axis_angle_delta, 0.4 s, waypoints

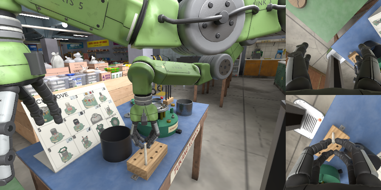R 342 170 882, 0 0 -100, 84 55 0, 6, tips 18 -10 146, 18 12 147, -18 7 147, -18 -7 147. L 383 472 1059, 0 0 -100, 64 -77 0, 126, tips 18 74 147, 18 -74 147, -18 -74 147, -18 74 147. Base. Camera 111 544 1186, 51 -82 -28, -85 -52 -4

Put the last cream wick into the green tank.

right position: 0.0 0.0 2.0; gripper: 0.0; thumb: 0.0 1.2 -0.5; index: 0.0 -1.6 -0.7; middle: 0.0 -1.4 -0.8; ring: 0.0 1.5 -0.8
left position: 0.0 0.0 0.0
base: 0.0 0.0 0.0
